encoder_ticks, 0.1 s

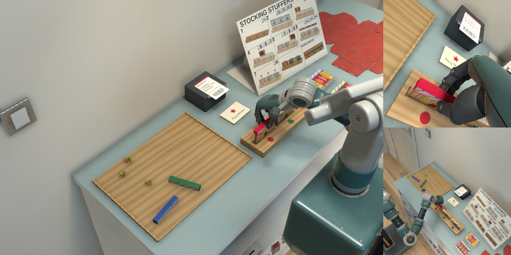R joints -1 53 7 128 44 -84 28, 447 -305 91, -1 2 -100, 100 -5 -1, 11, tips 15 33 124, 23 59 125, 6 60 124, -10 43 56, -22 42 51. Torso joints 718. Base. Camera -89 588 1149, 48 -49 -73, -72 -69 -2
2042,2649,2130,3502,2552,1094,2370,11,15,33,124,23,59,125,6,60,124,-10,43,56,-22,42,51,718,0,0,2048

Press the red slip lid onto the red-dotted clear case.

2031,2642,2125,3495,2540,1108,2365,0,18,62,112,21,44,119,5,48,119,-10,43,56,-21,41,52,718,0,0,2048
